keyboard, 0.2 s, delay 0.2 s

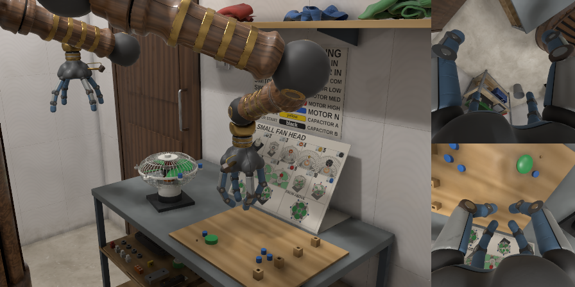R 75 522 1136, 0 100 1, -30 -1 95, 42, tips 0 -31 179, 30 1 179, 0 31 179, -30 0 179. L -572 309 1639, 0 100 0, 77 0 -64, 195, tips 0 110 179, 110 0 179, 0 -110 179, -110 0 179. Base. Camera 634, 0 28 96, 100 1 0

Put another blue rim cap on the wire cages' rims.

R> d18 f20 s39 q10 x1
